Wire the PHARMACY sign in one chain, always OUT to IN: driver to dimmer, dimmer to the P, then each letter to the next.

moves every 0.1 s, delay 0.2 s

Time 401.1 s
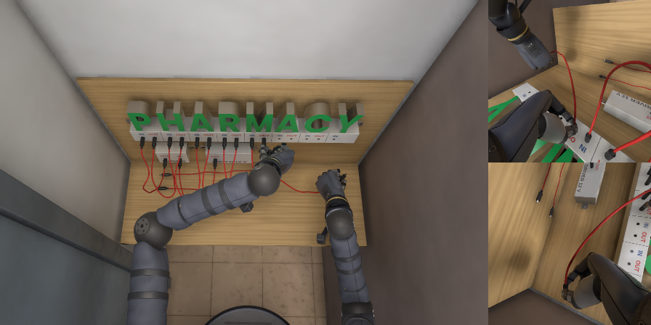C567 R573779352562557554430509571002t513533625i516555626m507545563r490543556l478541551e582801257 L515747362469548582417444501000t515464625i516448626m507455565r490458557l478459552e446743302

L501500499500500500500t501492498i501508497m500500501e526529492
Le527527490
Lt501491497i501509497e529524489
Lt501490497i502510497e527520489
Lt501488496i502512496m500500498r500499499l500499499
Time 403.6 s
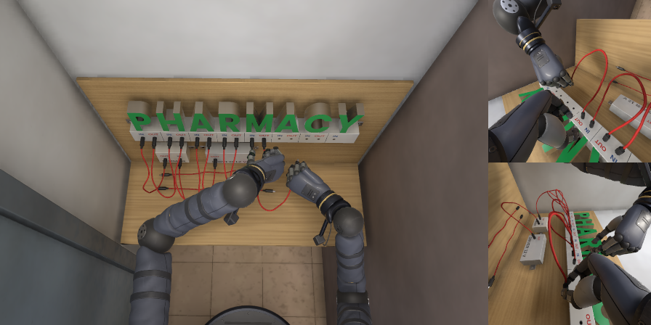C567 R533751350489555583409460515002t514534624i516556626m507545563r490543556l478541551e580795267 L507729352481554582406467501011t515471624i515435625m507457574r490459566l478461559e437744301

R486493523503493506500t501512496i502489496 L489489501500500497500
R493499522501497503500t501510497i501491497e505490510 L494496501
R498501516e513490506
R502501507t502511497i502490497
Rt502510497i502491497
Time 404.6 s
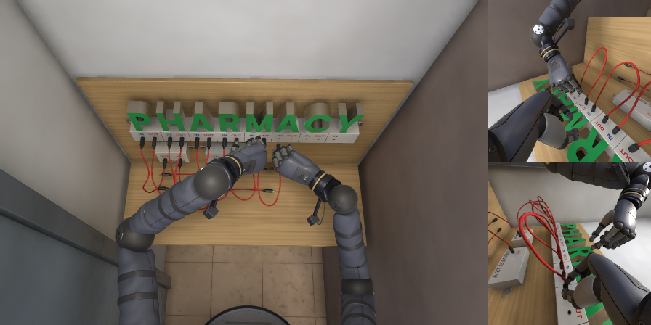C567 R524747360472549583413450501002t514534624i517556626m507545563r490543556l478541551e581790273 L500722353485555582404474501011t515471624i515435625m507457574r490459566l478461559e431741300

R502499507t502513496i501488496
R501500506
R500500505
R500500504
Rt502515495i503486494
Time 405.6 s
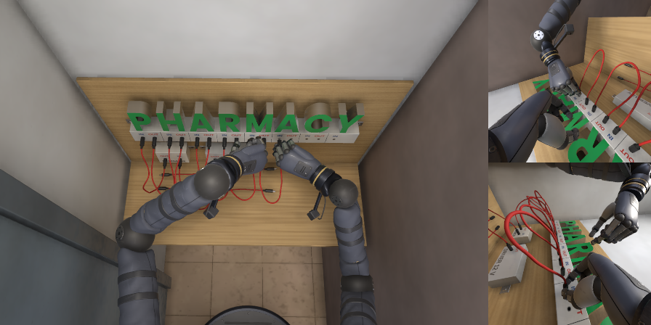C567 R525746363473550582414450502001t514534624i516555626m507545563r490543556l478541551e581788275 L500722353485555582404474501011t515471624i515435625m507457574r490459566l478461559e432741300

hold
hold
R499500503
R499500504
R500501505
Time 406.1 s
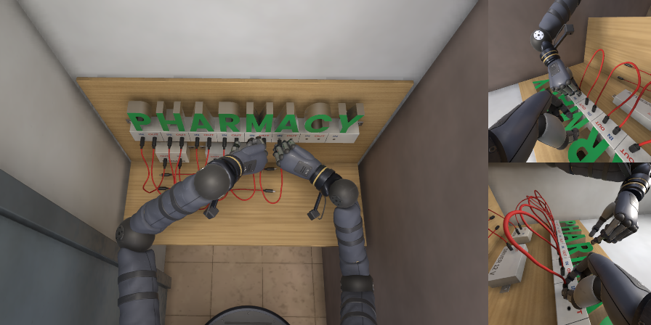C567 R525746363473550582414450502000t514534624i518555626m507545563r490543556l478541551e580788275 L500722353485555582404474501011t515471624i515435625m507457574r490459566l478461559e432741300

R500502506
R500502507
hold
R500502506
hold
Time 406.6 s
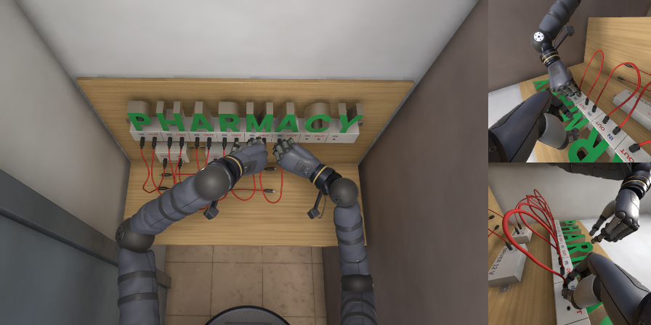C567 R525746364473550582414450502000t514535624i518555626m507545563r490543556l478541551e580788275 L500722353485555582404474501011t515471624i515435625m507457574r490459566l478461559e432741300

Rt504524490
hold
hold
R500501502t504522492i502478490
R500500500
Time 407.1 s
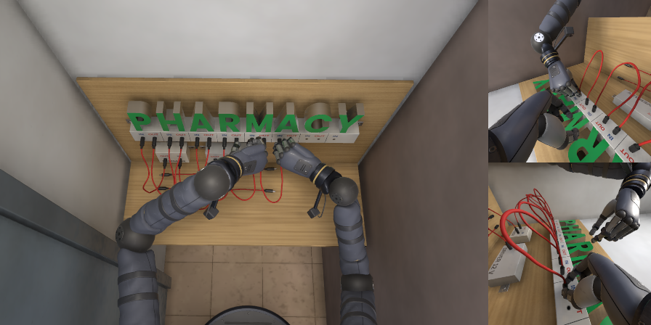C567 R525746365473550582414450502000t514535624i518555626m507545563r490543556l478541551e580788275 L500722353485555582404474501011t515471624i515435625m507457574r490459566l478461559e432741300

R500500499t504521492i502480491
R500500499t504521493
R500500499i503481492
Rt503515495i502487495
Rt503510497i501492497
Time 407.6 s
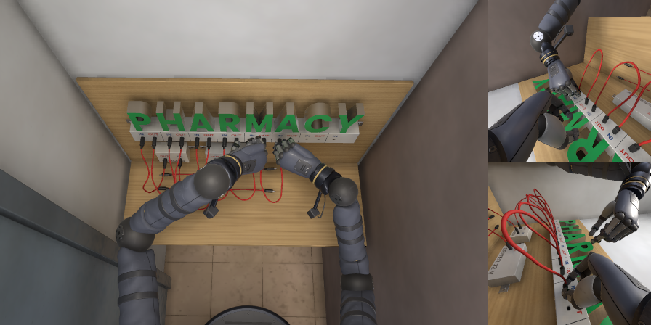C567 R525746364473550582414450502001t514534624i516555626m507545563r490543556l478541551e581788275 L500722353485555582404474501011t515471624i515435625m507457574r490459566l478461559e432741300

hold
hold
Re489503501
Re479506501
Re478505501
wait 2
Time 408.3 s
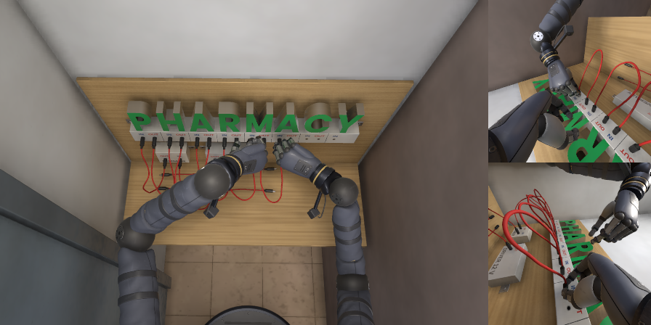C567 R525746364473550582414450502001t514534624i516556626m507545563r490543556l478541551e574790275 L500722353485555582404474501011t515471624i515435625m507457574r490459566l478461559e432741300

hold
R501499499t502506498i501494498
Rt500501500i500498500e507498501
R501498499t500499500i500501500
R502497498t500498500i500502500e511496501
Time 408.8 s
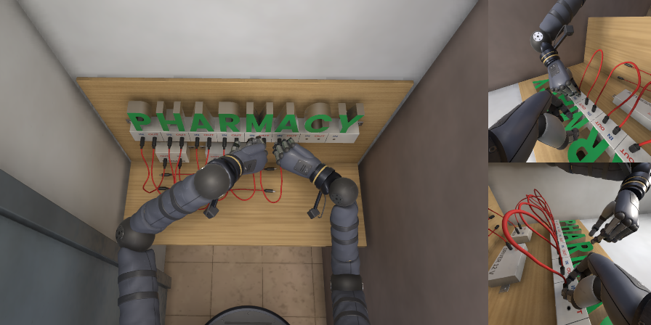C567 R525746364473550582414450502002t514534624i516556626m507545563r490543556l478541551e574790275 L500722353485555582404474501011t515471624i515435625m507457574r490459566l478461559e432741300

R504492493t500497500i499503500
R506488487t500495500i499507500m500500501r500499501l500500501
R507490479499501499500t501491500i499511499m500498504r500498503l500499503
R506493473499502499500t501494500m500499507r500497505l501497504
R504496476t501497500m500499505r500498506l501498505
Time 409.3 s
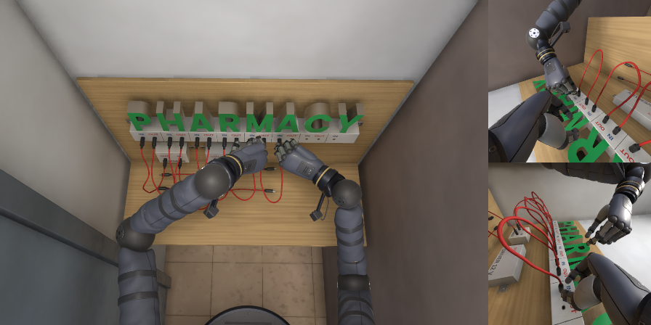C567 R527742360473550582414450502009t514529624i515561626m507545563r490543556l478541551e580789275 L500722353485555582404474501011t515471624i515435625m507457574r490459566l478461559e432741300

R503498483500501500500r500500504l501499503
R502499492m500500502r500500502
Rr500500502l500500502
Rm500500502r500500502
Rm500500502r500500502
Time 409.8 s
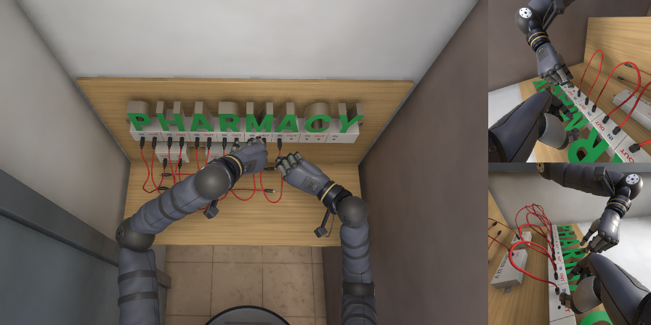C567 R529741351475551582413450505016t515525624i515569625m507543570r490541563l479539556e582791272 L500722353485555582404474501011t515471624i515435625m507457574r490459566l478461559e432741300

Rm500500502r500500502l501500502e496501500
Rm500500502e487503501
Rm500500502e478505502
Rm499500502e476505502
hold
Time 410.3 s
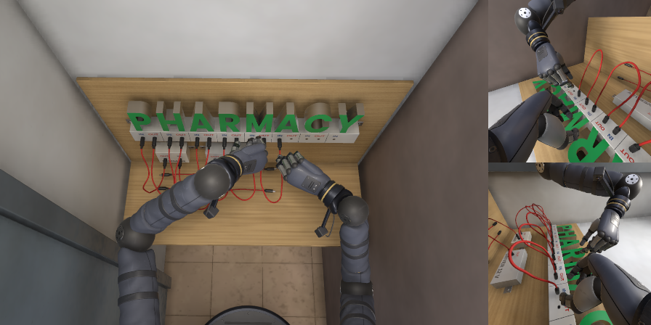C567 R529741351475551582413450505016t515525624i515569625m507543572r490540566l479539559e577792272 L500722353485555582404474501011t515471624i515435625m507457574r490459566l478461559e432741300

hold
hold
R505504496499503499500e509502495
R509509492498506498500e519504489
R514514487498508498500e518508484
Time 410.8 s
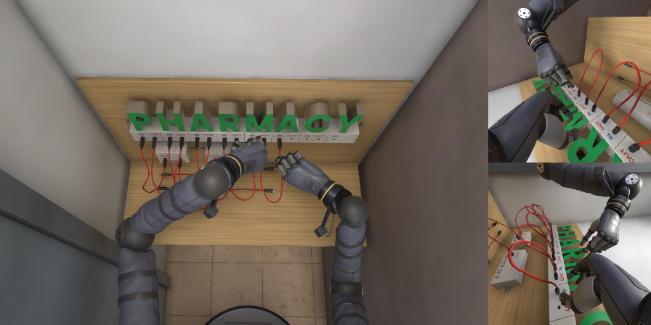C567 R529741351476551582413451505016t515525624i515569625m506543574r490540566l479539559e575793272 L500722353485555582404474501011t515471624i515435625m507457574r490459566l478461559e432741300

R519517484498511497500e511513480 L500500499
R523523483497514496500e507516475
R524528484496516496500e504518471
R519535485496517496500e498520467
R511540487496517495500e492520465
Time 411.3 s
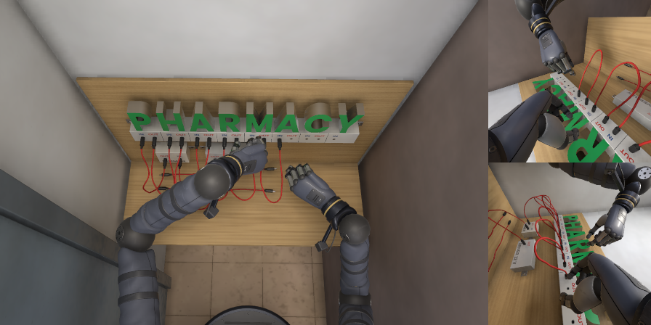C567 R540751344496556583414456525016t515525624i515569625m506543574r490540566l479539559e581800260 L500722353485555582404474501011t515471624i515435625m507457574r490459566l478461559e432741300

R498545490496517495500e493517465
R487548494496516496500e495513468
R478548497496514496500e496509477
R473546501497513496500e495505488
R473543506497515496500e491502500
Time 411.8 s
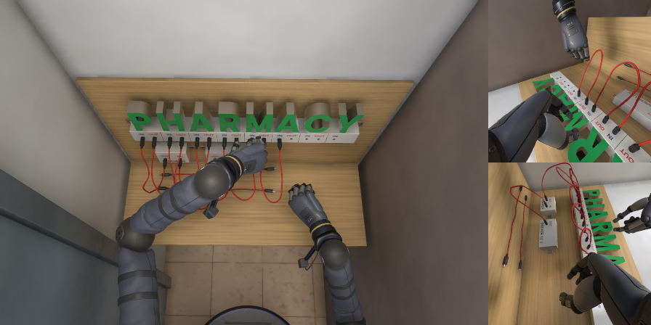C567 R541775338524562575423465554016t515525624i515569625m506543574r490540566l479539559e578809243 L500722353485555582404474501011t515471624i515435625m507457574r490459566l478461559e432741300

R475538509497516495500e487499511
R481526508497513496500e490497515
R489516507498509497500e495496515
R493511506498507498500e497495515
R493512506498507498500e496494516
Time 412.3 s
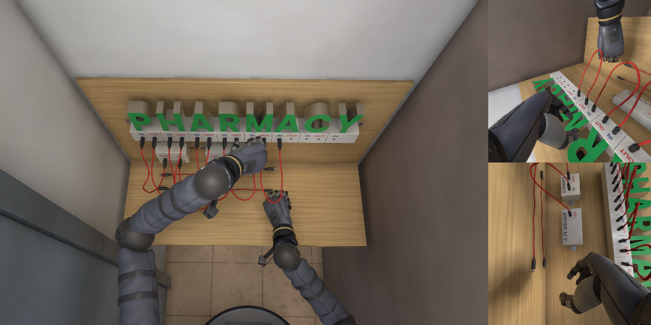C567 R529794341547563562437474573016t515525624i515569625m506543574r490540566l479539559e573808247 L500722353485555582404474501011t515471624i515435625m507457574r490459566l478461559e432741300

R491514509498510498500e491493519
R489517512497512497500e484492522
R488519515496515496500e476491524
R488519516496517495500e468490522
R489518517496517495500e463489519
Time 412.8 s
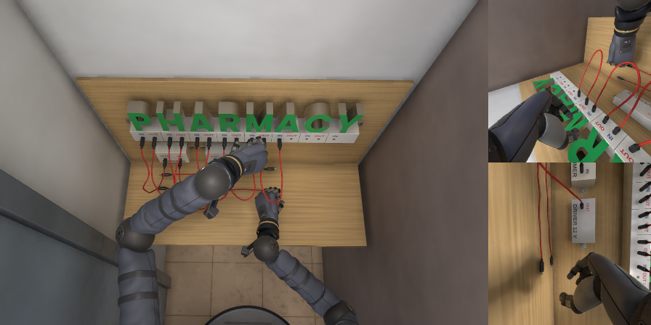C567 R525802345560563549450481585016t515525624i515569625m506543574r490540566l479539559e566804258 L500722353485555582404474501011t515471624i515435625m507457574r490459566l478461559e432741300

R489517517496516496500e466485521
R491513514497513497500e476483522
R495509510498510497500e486483520
R498507506498507498500e492487515
R499504504499504499500e495491510
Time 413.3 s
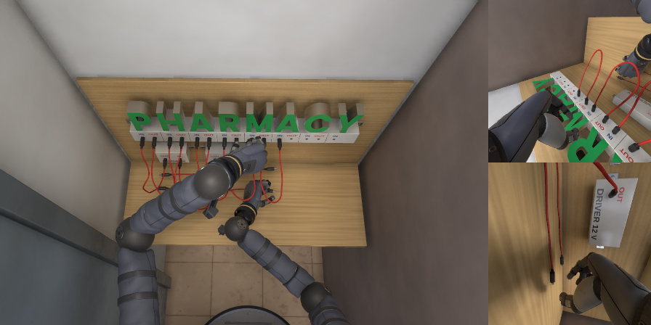C567 R520811353576559525476490596016t515525624i515569625m506543574r490540566l479539559e551796269 L500722353485555582404474501011t515471624i515435625m507457574r490459566l478461559e432741300

R498503504499503500500e496493508
R498503504499503500500e495492508
R498503504499503499500e495492508
R498503503499503499500e495492508
R499502503499503500500e497493507
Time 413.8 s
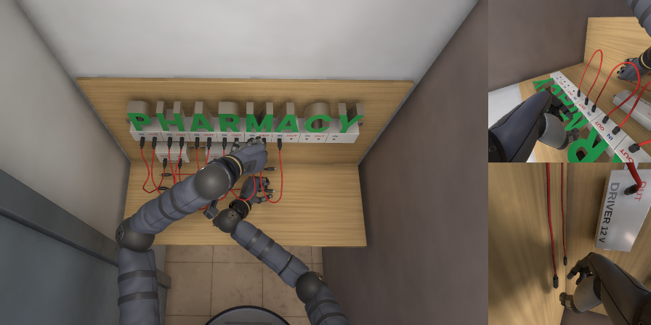C567 R520813355579558518484492598016t515525624i515569625m506543574r490540566l479539559e548791274 L500722353485555582404474501011t515471624i515435625m507457574r490459566l478461559e432741300

R499501502500502500500e498493506
R499501502500502500500e499494505
R499501501e499495505
R499502501499501499500e499495505
R500501502499502499500e499494505
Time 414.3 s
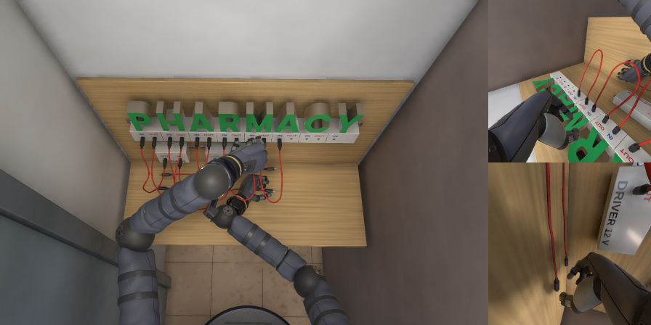C567 R519814356581558513488493599016t515525624i515569625m506543574r490540566l479539559e547788277 L500722353485555582404474501011t515471624i515435625m507457574r490459566l478461559e432741300

R499501502e498494505
R499501501500501500500e499494504
hold
hold
hold
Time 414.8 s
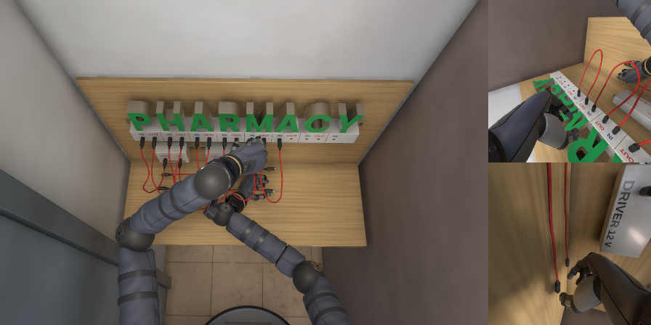C567 R519815357581557511491494599016t515525624i515569625m506543574r490540566l479539559e546785280 L500722353485555582404474501011t515471624i515435625m507457574r490459566l478461559e432741300

R500506499500502500500t500505500i500496500e498497502
R500512498500504500500e496495504
R499511498500504500500t500505500i500496500e495494504
R500508500500503500500t500504500i500495500e495495503
R500504500t500504500
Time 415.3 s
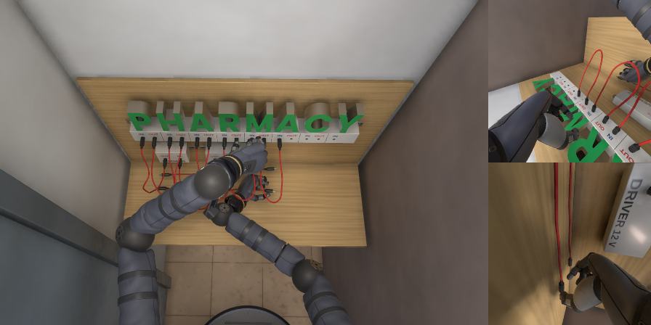C567 R519818356582557508494494600011t515529624i515567625m506543574r490540566l479539559e545783281 L500722353485555582404474501011t515471624i515435625m507457574r490459566l478461559e432741300

Rt501504500i500495500
Rt502505500i500495500
Rt502505500i500495500
Rt502505500i500495500
Rt502506500i501494500
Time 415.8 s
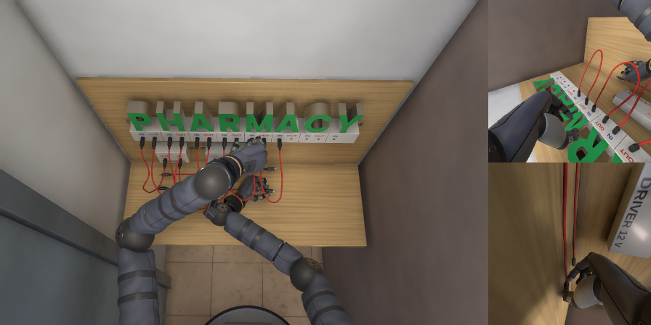C567 R518819356582557507496494600004t513533625i515561626m506543574r490540566l479539559e544783281 L500722353485555582404474501011t515471624i515435625m507457574r490459566l478461559e432741300

Rt502502499i500497499
Rt502507498i501492497m500500499l500500499
Rt503511496i502488495m501500497r500500497l500500498
Rt503514495i503486495l501500497
R501500500t503516494i503484494m500500497r500500497 Lt500504500i500496500
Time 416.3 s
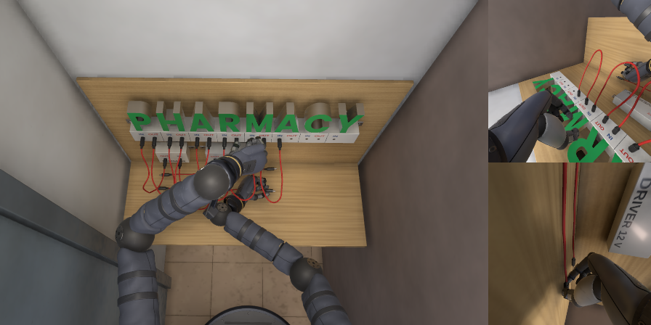C567 R518819356582557507496494600001t513535625i516559626m506543574r490540566l479539559e544783281 L500722353485555582404474501011t515471624i515435625m507457574r490459566l478461559e432741300

R504495500t503518493i503482493m500500497r500500497l501501497e509497504
R510490499499499501500i503481492m500500497r500500497e521495509 Li500497500
R523489499498495503500t502512496i502487495m500500497l500500498e542498508
R535492498497491505500t502508498i502491497m500500497r500500497l500500498e556503502
R537494498497490505500t502510497i501490497m500500497l500500498
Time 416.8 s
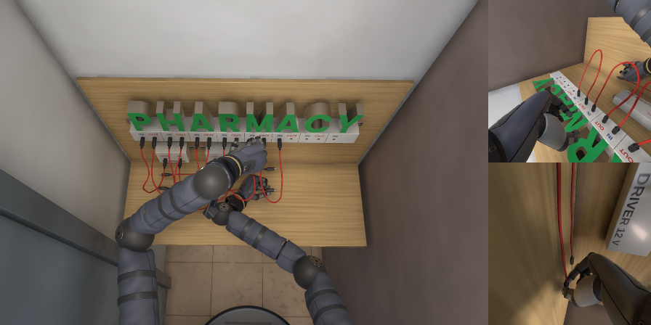C567 R521817356581558508494495600000t514537624i516558625m507543569r490540561l479540555e553782284 L500722353486555582403474501016t515475624i515431625m507457574r490459566l478461559e432741300

R532496498498491504500t502509498i501492498m500500497r500501497l500501498
R523497498498493503500m500500497
R515498499499496502500l500501499
R507499500499498501500i501491497m500501498r499501499l500501499
hold
